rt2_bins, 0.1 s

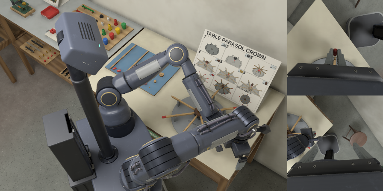R 404 -262 331, 0 0 -100, -15 -99 0, 110. L 424 -96 63, 0 0 -100, -97 24 0, 12. Base. Camera 3 -648 1364, 15 59 -80, 94 -34 -8

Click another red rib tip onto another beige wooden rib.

0 128 128 128 128 128 128 0 128 128 128 128 128 128 255 128 128 128
